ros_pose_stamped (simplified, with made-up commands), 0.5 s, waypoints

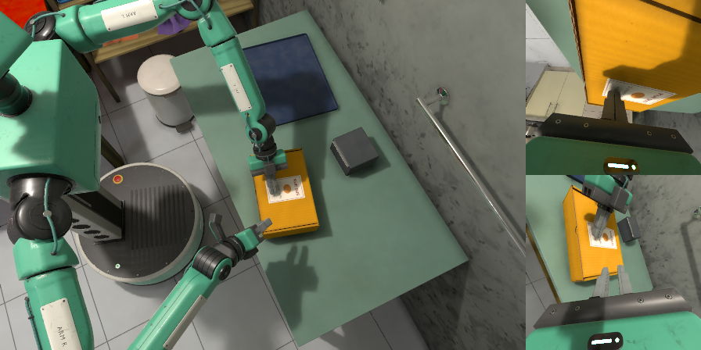R 565 -270 175, 67 51 -54, 62 1 79, 16. L 609 -145 92, 9 -64 -76, 99 11 2, 0. Base. Camera 530 -508 1187, 5 35 -93, 99 -14 0
right_pose: {position: {x: 0.5649, y: -0.2698, z: 0.1750}, orientation: {x: 0.528, y: 0.700, z: 0.464, w: 0.131}}
right_gripper: {position: 0.0163}
left_pose: {position: {x: 0.6088, y: -0.1453, z: 0.0921}, orientation: {x: 0.627, y: 0.698, z: -0.223, w: 0.263}}
left_gripper: {position: 0.0001}
base: {forward: 0.0000, left: 0.0000, turn_left: 0.000}

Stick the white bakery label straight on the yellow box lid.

right_pose: {position: {x: 0.5657, y: -0.2851, z: 0.1951}, orientation: {x: 0.529, y: 0.699, z: 0.464, w: 0.129}}
right_gripper: {position: 0.0554}
left_pose: {position: {x: 0.6013, y: -0.0971, z: 0.1553}, orientation: {x: 0.628, y: 0.699, z: -0.223, w: 0.259}}
left_gripper: {position: 0.0404}
